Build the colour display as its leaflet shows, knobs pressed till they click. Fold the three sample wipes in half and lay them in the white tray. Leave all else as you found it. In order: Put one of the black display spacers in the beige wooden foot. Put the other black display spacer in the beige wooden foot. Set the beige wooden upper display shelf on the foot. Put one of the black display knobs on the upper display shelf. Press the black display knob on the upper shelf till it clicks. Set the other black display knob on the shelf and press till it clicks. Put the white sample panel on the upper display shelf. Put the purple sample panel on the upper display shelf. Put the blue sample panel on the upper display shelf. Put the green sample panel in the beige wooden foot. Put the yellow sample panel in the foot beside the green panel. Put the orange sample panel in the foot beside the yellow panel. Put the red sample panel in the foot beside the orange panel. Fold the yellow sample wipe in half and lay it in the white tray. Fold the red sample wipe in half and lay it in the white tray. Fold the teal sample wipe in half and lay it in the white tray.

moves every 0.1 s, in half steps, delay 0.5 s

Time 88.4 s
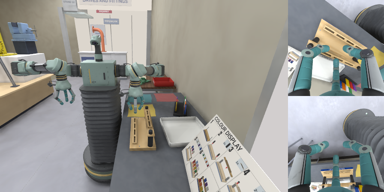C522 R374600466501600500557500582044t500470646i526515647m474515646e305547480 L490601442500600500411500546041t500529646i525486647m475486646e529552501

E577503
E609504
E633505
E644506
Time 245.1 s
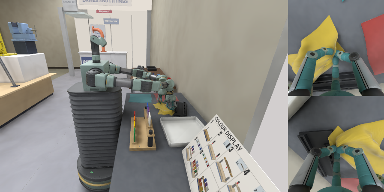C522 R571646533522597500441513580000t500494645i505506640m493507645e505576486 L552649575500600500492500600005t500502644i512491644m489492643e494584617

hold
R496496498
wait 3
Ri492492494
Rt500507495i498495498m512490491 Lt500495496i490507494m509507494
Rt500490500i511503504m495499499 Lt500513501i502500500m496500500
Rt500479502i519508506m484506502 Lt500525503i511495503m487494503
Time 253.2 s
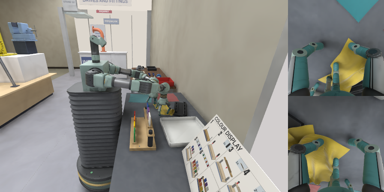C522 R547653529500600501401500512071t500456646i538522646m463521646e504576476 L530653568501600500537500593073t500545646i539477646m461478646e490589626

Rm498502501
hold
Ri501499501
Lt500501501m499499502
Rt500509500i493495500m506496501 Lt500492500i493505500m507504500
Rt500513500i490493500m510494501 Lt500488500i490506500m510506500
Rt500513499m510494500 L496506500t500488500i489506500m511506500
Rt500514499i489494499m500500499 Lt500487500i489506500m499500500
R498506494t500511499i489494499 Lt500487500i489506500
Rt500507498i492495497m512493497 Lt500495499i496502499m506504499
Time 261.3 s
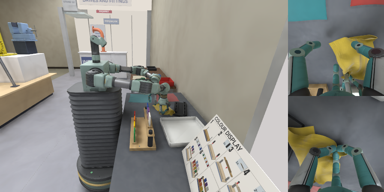C522 R548654529501600500401501512002t500493644i507505644m491506643e504576476 L533645570499600500587500550089t500553646i545474646m455474647e492578627

Li499501500m501500500
R496502502500506500500 L498498498500496500500t500497500i496503500m504502500
R496500502500512502500 L498500496500488498500t500486499i482511498m518510498
R494498502500522502500 L498502494500478498500t500497500i497502500m503502500
R494494500502528502500 L497504492500472498500t500500501i502498500m498499500
R494492500502534502500 L497506490500468500500t500504501i507496501
R496490500500536500500 L497506488500464500500
R498490500500536500500 L497506488500464500500
R498492500500536500500 L499504490500464498500
R498494500500534500500 L499508492500472498500
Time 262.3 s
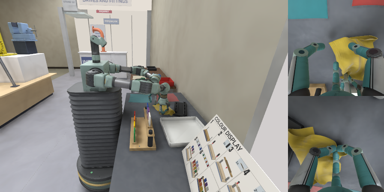C522 R548653529500600500401500517002t500492644i507505644m491506643e504576476 L533645569500600500584500554067t500544646i535480646m465480646e492579626

R498496500500530500500 L499512492500482498500
R498496500500524500500 L496512494
R496496500500518500500 L498510498500496500500
L498506500
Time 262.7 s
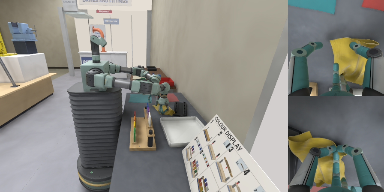C522 R547653529500600500406500535002t500493644i507505644m491506643e504576475 L533647567500600500573500569079t500548647i541476647m459476646e493581625

hold
R498496500500502500500
hold
hold
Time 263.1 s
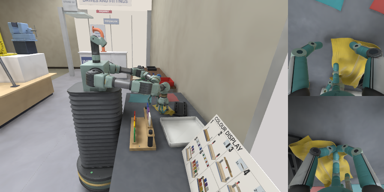C522 R548652529500600500414500551002t500493644i507505644m491506643e504576475 L533648566501600500564499577080t500548647i542476647m459476646e492583624

hold
L496502500
L498512500
L498520500
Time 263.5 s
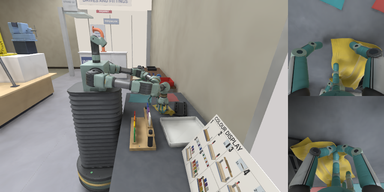C522 R547652529500600500416500555002t500493644i507505644m491506643e504576475 L533650566500600500563500578080t500548647i542476647m459476646e492584623

L498524500
L498520500
L498516500
L498512502
L498510502
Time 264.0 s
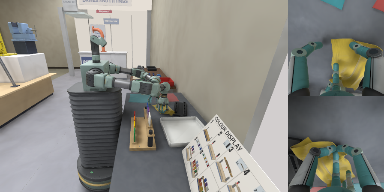C522 R547652529500600500416500555002t500493644i507505644m491506643e504576475 L533651566500600500563500578080t500548647i542476647m459476646e492584623

L498508502
L498506502t500500499m499500501
hold
L496504502
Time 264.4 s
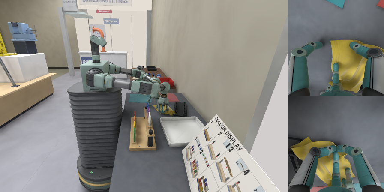C522 R547652529500600500416500555002t500493644i507505644m491506643e504576475 L533653566501600500563500578080t500548647i542476646m459476646e492586623

R498498500 Lm498500501
hold
hold
L498504500t500492501i493504501m507504501
L498504498t500488500i490506500m510506500
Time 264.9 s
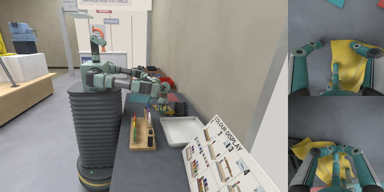C522 R547652529500600500416500555002t500493644i507505644m491506643e504577475 L533653566500600500563500578080t500548646i542476646m459476646e492586623

L500506496t500489500i489506500m510506500
L500506496t500495500i494502500m500499500
L498504496t500497501i495502500m498499500
L498506496t500488497i483509495m517510496
L498506494t500475490i467518485m533519487
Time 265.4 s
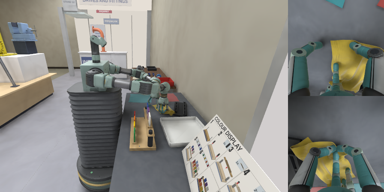C522 R547652529500600500416500555002t500493644i507505644m491506643e504577475 L533653566500600499563500578078t500546646i542476647m459477646e492586623

L499504492t500469486i464520479m540524480
L501500492t500481493i480512490m524514489
R496496500 L501498492t500496502i498501503m503502502
L500500494t500502504i504497506m498498505
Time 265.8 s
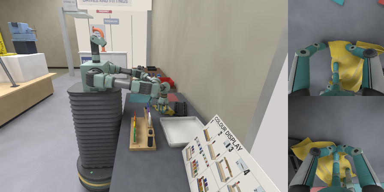C522 R547652529500600500416500555002t500493644i507505644m491506643e504577475 L534653565501600500563500578063t500536647i533481647m462478646e492586622

Lt500502503i504497505m497498504
Lt500499503i501499505m499499504
Li501499504m499499503
Lt500493499i492505498m508504498
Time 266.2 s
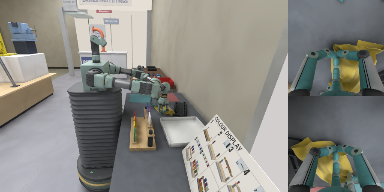C522 R548652529500600500416499555002t500493644i507505644m491506643e504577475 L534654564500600500563500578002t500511638i505498635m490495636e493587621

Lt500492497i489506494m510506495
Lt500496499i494504497m506503498
Lt500498500i497502498m502501499
Lm503502499
